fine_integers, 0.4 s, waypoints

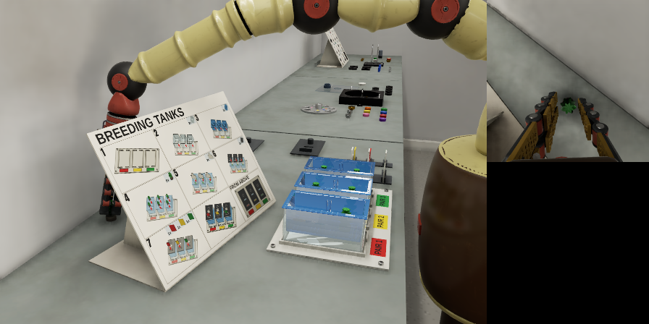R 883 216 45, 18 15 -97, 64 -77 0, 34. Base. Camera 315 1013 479, 28 -90 -34, -95 -30 -1
88335,21605,4462,-28638,-10261,-3371,3421,0,0,0

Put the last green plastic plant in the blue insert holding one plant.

88343,21604,4474,-28638,-10261,-3372,831,-3,11,0
